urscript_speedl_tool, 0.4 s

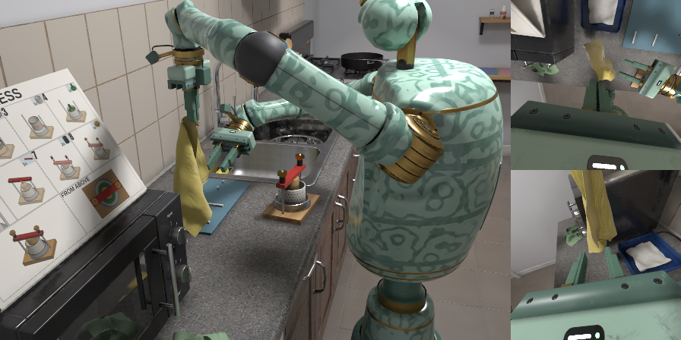R -117 485 1182, -42 39 -82, -89 1 46, 33. L -155 323 1090, -1 100 -1, 42 1 91, 2. Base. Camera 726, -1 39 92, 100 4 0

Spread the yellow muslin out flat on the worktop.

speedl(in_tool([0.003, 0.010, 0.081, 0.02, 0.07, -0.02]), a=5) # right
rq_move(192) # right
speedl(in_tool([0.000, 0.000, 0.000, 0.00, 0.00, 0.00]), a=5) # left
rq_move(255) # left
set_base([0.000, 0.000, 0.000])
